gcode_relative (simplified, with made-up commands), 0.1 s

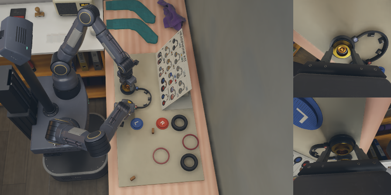R 401 -8 44, 7 50 -86, -99 14 -1, 76. L 417 119 57, 0 0 -100, 67 -74 0, 58. Base. Camera 441 -787 1706, 4 44 -90, 100 -8 1

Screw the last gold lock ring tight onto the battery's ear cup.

T1 G91 G1 X0.0 Y0.0 Z0.0 A0.0 B0.0 C0.0 S68.0
T2 G91 G1 X0.0 Y0.0 Z0.0 A0.0 B0.0 C11.7 S57.8
